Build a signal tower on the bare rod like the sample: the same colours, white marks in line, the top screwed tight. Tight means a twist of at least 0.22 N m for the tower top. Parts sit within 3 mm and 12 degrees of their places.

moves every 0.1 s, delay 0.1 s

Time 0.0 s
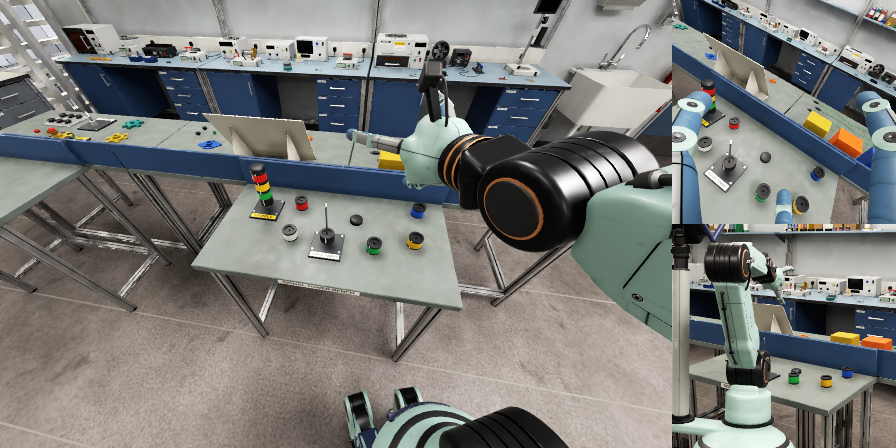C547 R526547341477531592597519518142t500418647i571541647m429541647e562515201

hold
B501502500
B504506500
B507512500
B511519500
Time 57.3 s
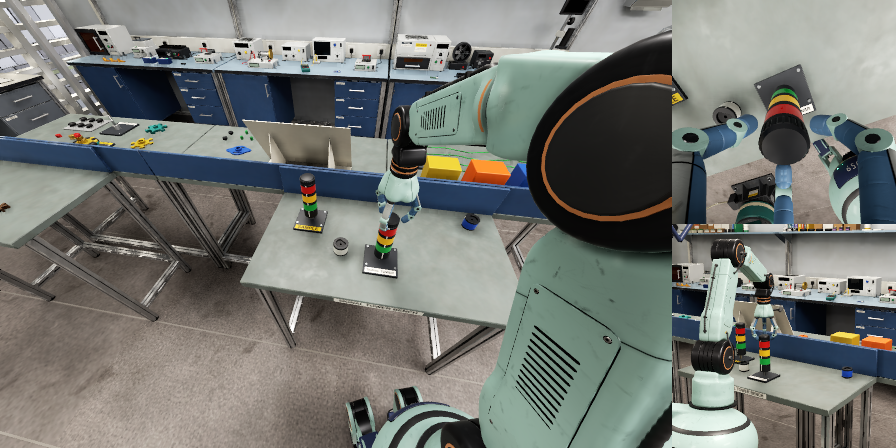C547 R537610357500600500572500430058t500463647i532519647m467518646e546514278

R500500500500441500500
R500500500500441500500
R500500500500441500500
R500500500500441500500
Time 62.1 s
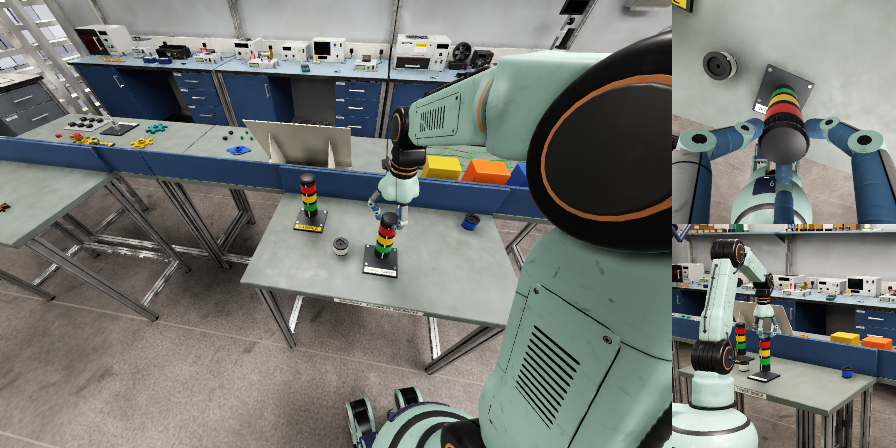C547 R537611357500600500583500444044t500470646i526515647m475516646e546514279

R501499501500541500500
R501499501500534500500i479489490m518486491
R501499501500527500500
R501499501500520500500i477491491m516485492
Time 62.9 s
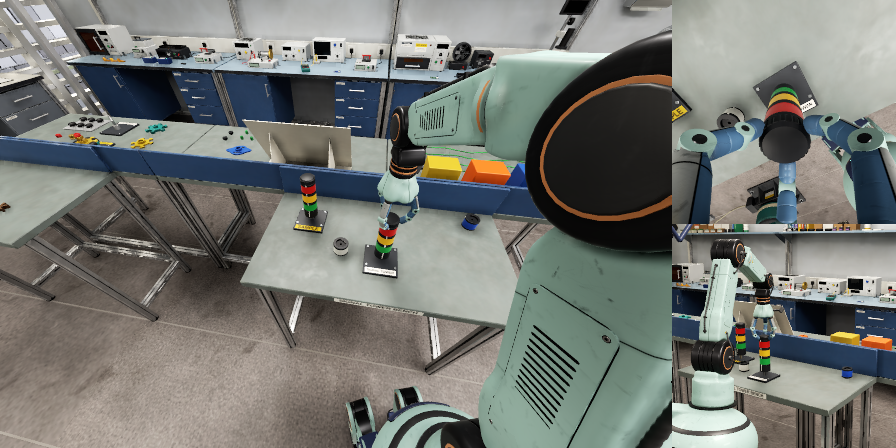C547 R537611357500600500534500406044t500470646i528513647m477518646e546514279

hold
Rt500508497i487496496m508492496
R501498501t500500499i500499500m501500500
Rt500498500i502501500m498501500
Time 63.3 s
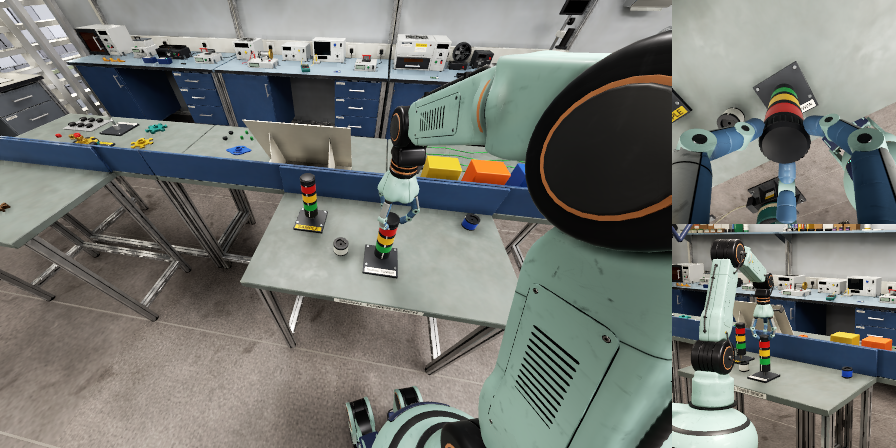C547 R537610357500600500534500406046t500470646i528513647m476519646e546514279

Rt500496500i504502500m497501500
Rt500491500i507505499m492502499
Ri506505500m491501500
Rt500495500i503504500
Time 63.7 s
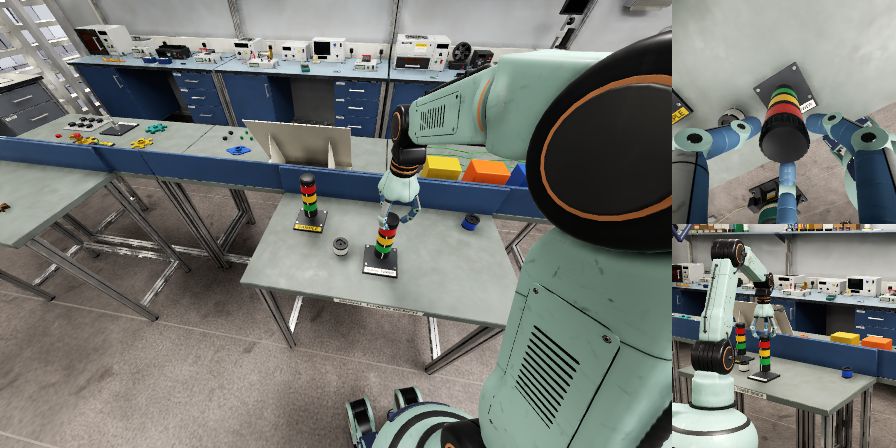C547 R537610357500600500533500406061t500461646i534517646m468521646e546514278

Rm497499500
R500496500t500492500i507505500m492503500
R500490500i507505500
R500477500
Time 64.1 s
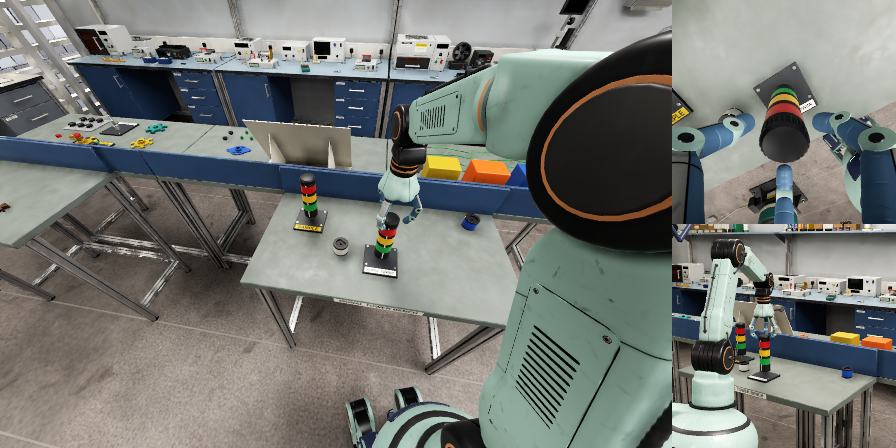C547 R537609357500600500533500406071t500456646i538521647m462522646e546514278

R500461499
R501451496503500500500
R501451490508500501500
R502461482513500502500
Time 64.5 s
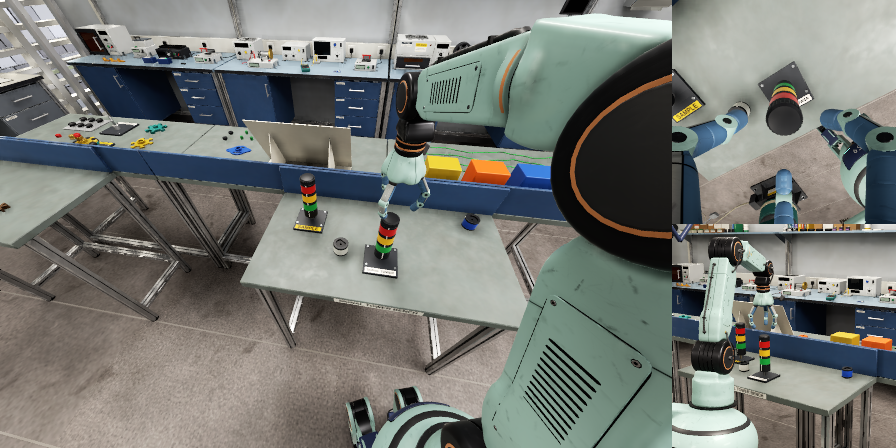C547 R537589356500600506533506406079t500452646i541524647m459524646e547510268

R503475475518500502500
R503488473520500502500
R503496474520500502500
R503500480516500502500
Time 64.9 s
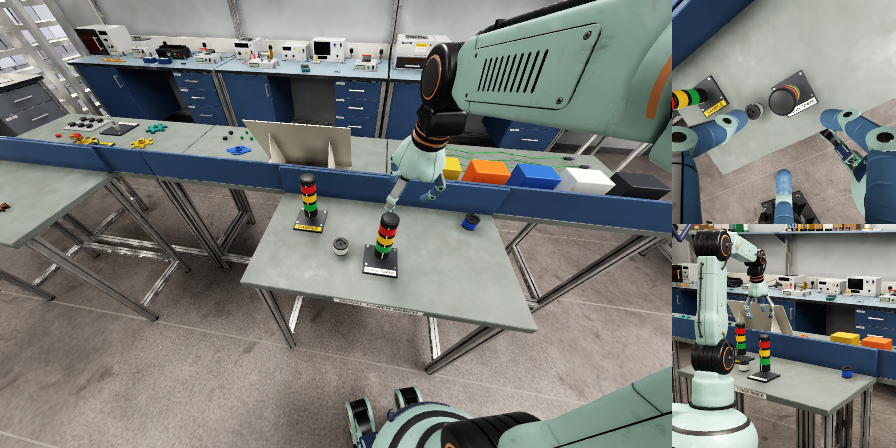C547 R538583346496594534533533412079t500452646i541524647m458524646e550506241

R502500488509500501500
R500500495504500500500
hold
hold
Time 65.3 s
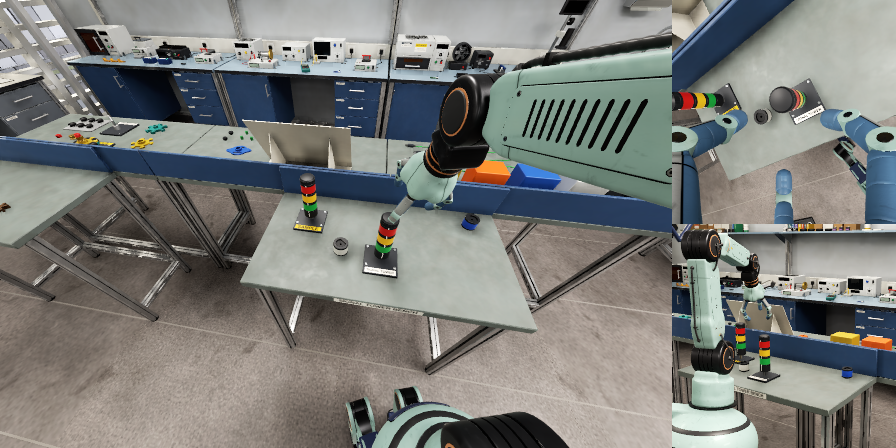C547 R538582343496590542533541415080t500452646i541524647m458524646e551506233

hold
hold
hold
hold
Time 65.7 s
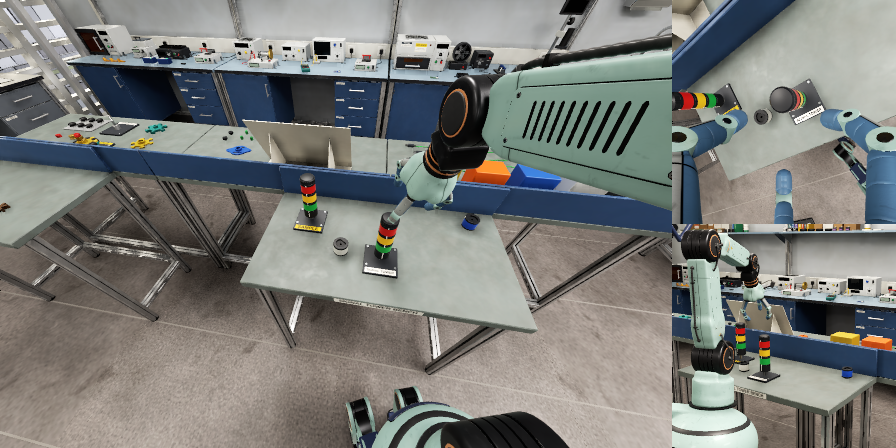C547 R538583343496591542533541415080t500452646i541524647m458524646e551506233

hold
hold
hold
